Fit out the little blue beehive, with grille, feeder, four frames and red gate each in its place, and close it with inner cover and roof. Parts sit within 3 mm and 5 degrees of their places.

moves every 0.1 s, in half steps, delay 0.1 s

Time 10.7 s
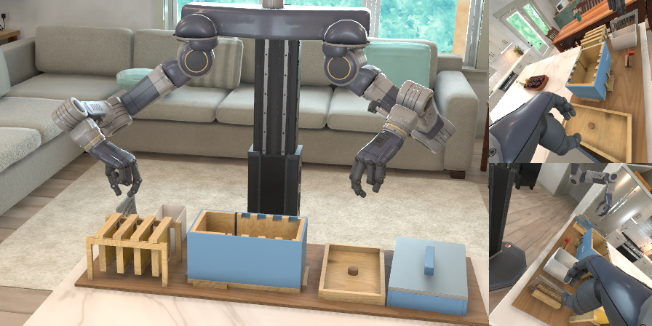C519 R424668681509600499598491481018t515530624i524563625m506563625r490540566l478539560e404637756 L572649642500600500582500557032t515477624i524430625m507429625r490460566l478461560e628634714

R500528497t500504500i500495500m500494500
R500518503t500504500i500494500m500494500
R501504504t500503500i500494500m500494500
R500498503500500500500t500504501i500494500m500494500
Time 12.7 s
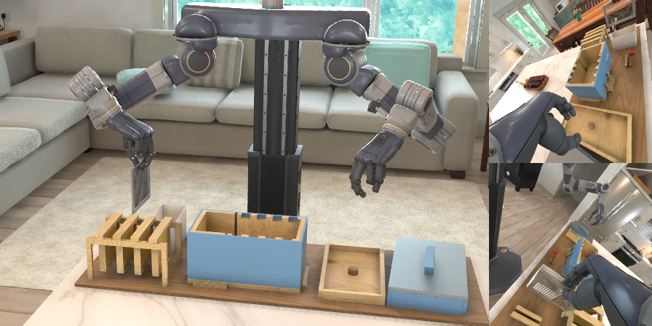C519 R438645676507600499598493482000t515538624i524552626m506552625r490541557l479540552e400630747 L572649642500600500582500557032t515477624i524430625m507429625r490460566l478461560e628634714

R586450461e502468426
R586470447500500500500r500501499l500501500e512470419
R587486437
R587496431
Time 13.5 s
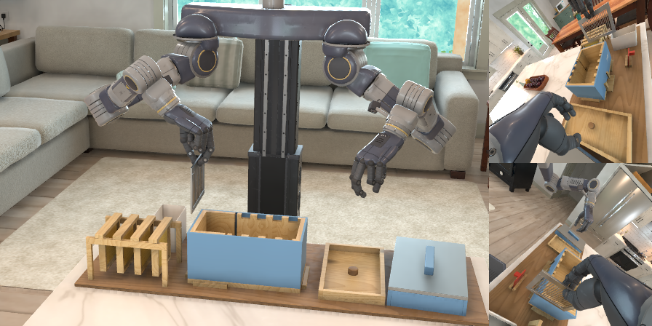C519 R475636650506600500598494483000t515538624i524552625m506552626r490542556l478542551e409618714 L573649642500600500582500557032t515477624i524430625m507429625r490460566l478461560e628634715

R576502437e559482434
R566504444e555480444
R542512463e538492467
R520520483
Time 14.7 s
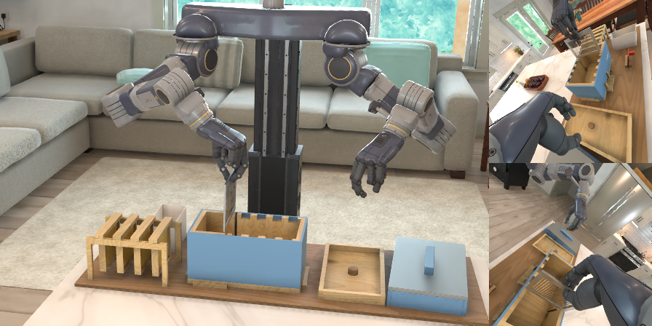C519 R493639635506600499598494483000t515538624i524552625m506552626r490542556l478542551e423614698 L573649642500600500582500557032t515477624i524430625m507429625r490460566l478461560e628634715

hold
hold
R500498503
hold
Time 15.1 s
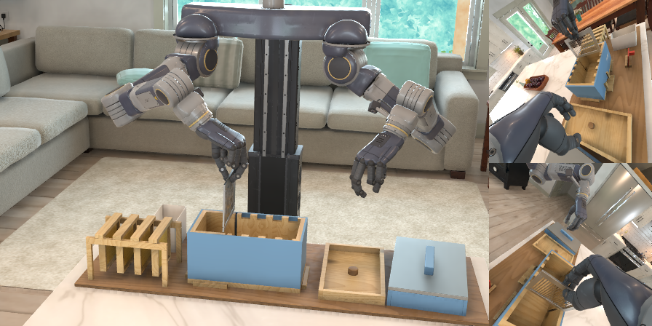C519 R492639635506600499598494483000t515538624i524552625m506552626r490542556l478542551e423614698 L573649642500600500582500557032t515477624i524430625m507429625r490460566l478461560e628634715

R501498504
R504500504496500499500
R504502504
hold
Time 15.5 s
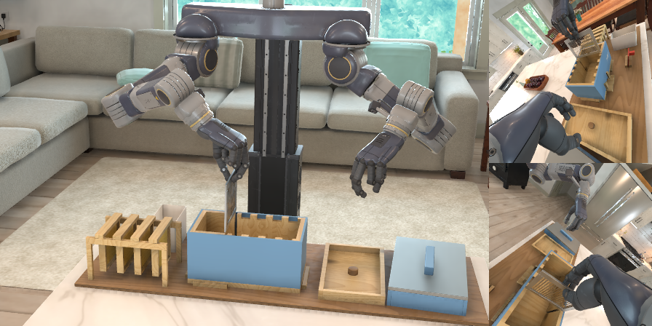C519 R493640635507600497598493483000t515538624i524552625m506552626r490542556l478542551e423614698 L573649642500600500582500557032t515477624i524430625m507429625r490460566l478461560e628634715

R499500504
hold
hold
hold
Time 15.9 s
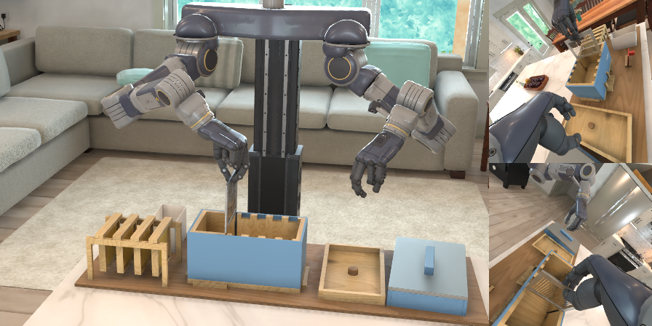C519 R493640635507600497598493483000t515538624i524552625m506552626r490542556l478542551e423615699 L573649642500600500582500557032t515477624i524430625m507429625r490460566l478461560e628634715

hold
R499500501499500499500
hold
R499502501
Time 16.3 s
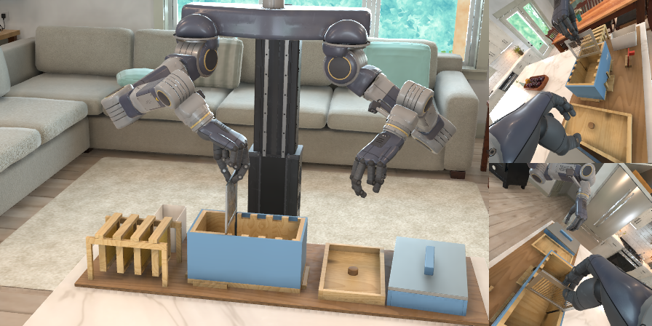C519 R493640635507600497598492483000t515538624i524552625m506552626r490542556l478542551e423615699 L573649642500600500582500557032t515477624i524430625m507429625r490460566l478461560e628634715

R499502504
R499504504
R500506503
R499508501
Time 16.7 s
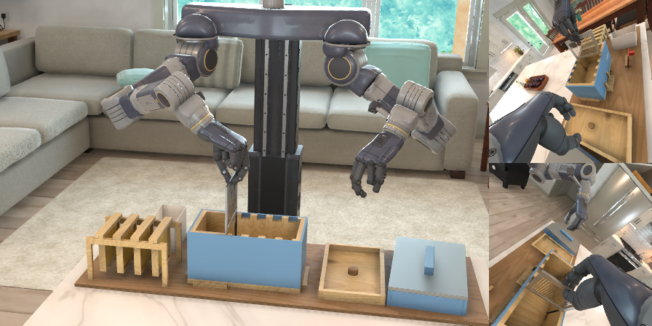C519 R493641635507600497598492483000t515538624i524552625m506552626r490542556l478542551e423616699 L573649642500600500582500557032t515477624i524430625m507429625r490460566l478461560e628634715

hold
R499500504
hold
hold
R497510503
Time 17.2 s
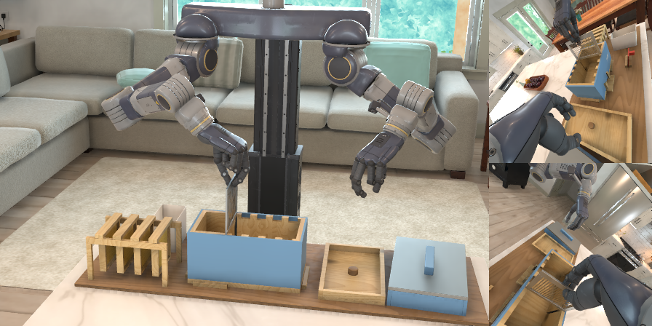C519 R493642635507600497598492483000t515538624i524552625m506552626r490542556l478542551e423617699 L573649642500600500582500557032t515477624i524430625m507429625r490460566l478461560e628634715

R499526504
R499542504
R499554501t501514495i498494498m499492496r500501500
R499562501500502500500e503526511
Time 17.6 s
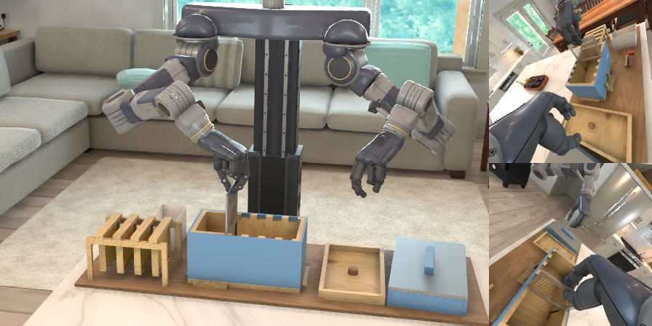C519 R493648635507600497598492483000t515538624i524552625m506552626r490542556l478542551e423620700 L573649642500600500582500557032t515477624i524430625m507429625r490460566l478461560e628634715

R500566503e503526511
R497564503e506528511
R497560503
R499546504
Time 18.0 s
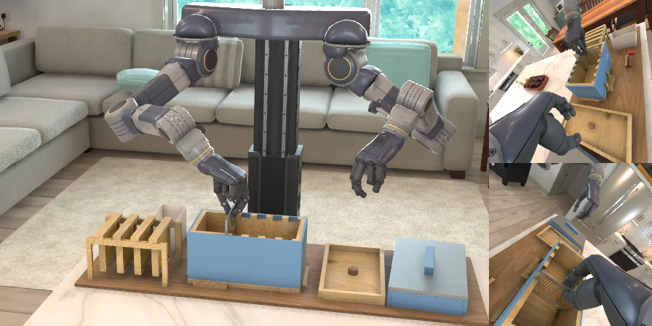C519 R493662635507600497598492482000t515538624i523552626m506552626r490543556l478542551e424626703 L573649642500600500582500557032t515477624i524430625m507429625r490460566l478461560e628634715

R501532504
R500514503
hold
hold
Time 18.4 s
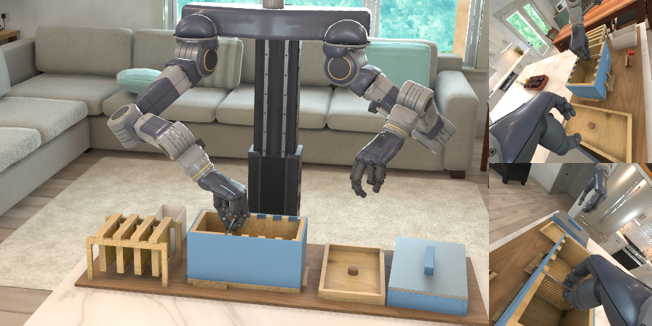C519 R493670635507600497598492482000t515538624i523552626m506552626r490543556l478542551e425630704 L573649642500600500582500557032t515477624i524430625m507429625r490460566l478461560e628634715

hold
Rt501511497i499495498m500494497
Rt500504499i500498499m500498499
Rt500499500i500501500m500501500
Rt500498500i500502500m500502500
Rt500497500i500503500m500503500
Rt500496500i500504500m500504500
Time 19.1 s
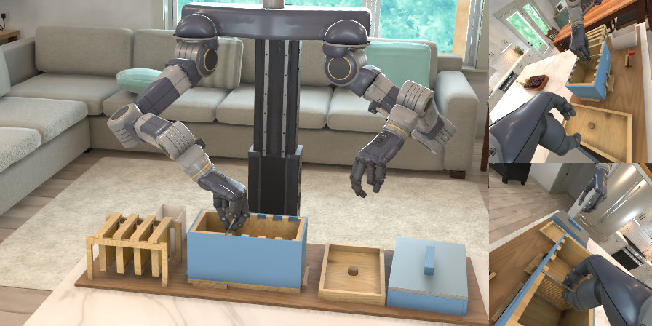C519 R493669635507600497598492482003t515536624i523553626m506554626r490543556l478542551e425630704 L573649642500600500582500557032t515477624i524430625m507429625r490460566l478461560e628634715

Rt500495500i500508500m500508500r500499502l501498502
Rt500498500r500498506l500499503
Rr500499505l500498506
hold
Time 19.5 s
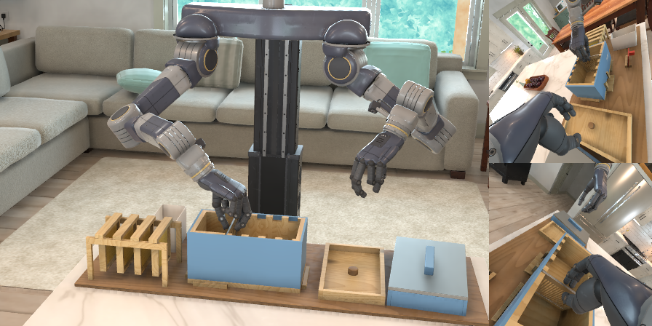C519 R493669635507600497598492482015t514531624i523561625m506561626r490542559l478540553e425630704 L573649642500600500582500557032t515477624i524430625m507429625r490460566l478461560e628634715

Rr500500502l500500503
Rm500500499r500500502l501500502
Rr500500502
Rr500500502
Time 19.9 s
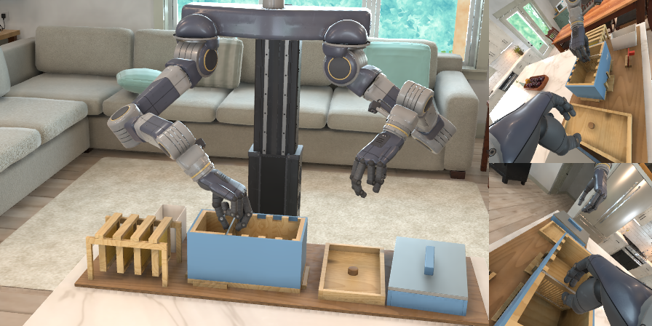C519 R493669635507600497598492482015t515532624i523562626m506562625r490541563l478539558e425630704 L573649642500600500582500557032t515477624i524430625m507429625r490460566l478461560e628634715

R499496501l500500501
R499492501r500499501
R499484504r500499501
R499468504r500499501
R497456503
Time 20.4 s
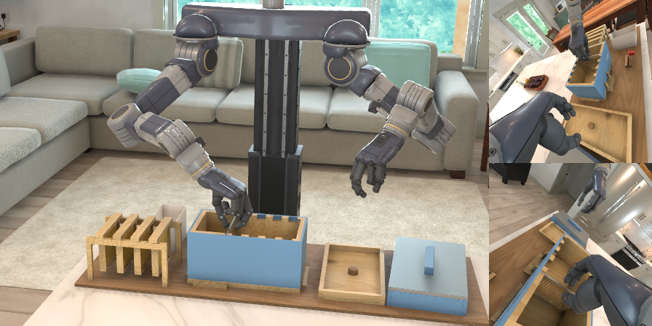C519 R493668635507600497598492482015t515532624i523562626m506562625r490541565l478539559e425629704 L573649642500600500582500557032t515477624i524430625m507429625r490460566l478461560e628634715

R500456503
R500462503e496478490
R500478503
hold
